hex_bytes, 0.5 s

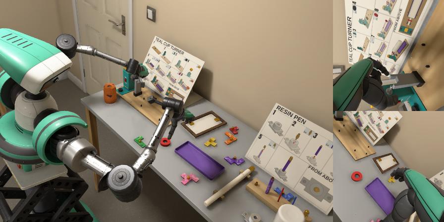R 99 852 992, 0 100 0, 48 0 88, 96, tips 16 -26 115, 21 115 118, 4 116 119, -13 116 117, -28 113 96. L -109 931 1503, -38 79 48, -78 1 -62, 34, tips 15 -15 124, 15 -83 125, 6 -44 66, -10 -42 58, -22 -41 53. Base. Camera 1068, 4 61 79, 100 -6 0

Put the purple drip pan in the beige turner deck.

52BAD2BB57FC807AAA0007FE80380D8007FB80F80D7FF7FE8008008008008008004E0C506A88ADAA9A509D58008008007FE83D80180081283A801816821804816817800800800
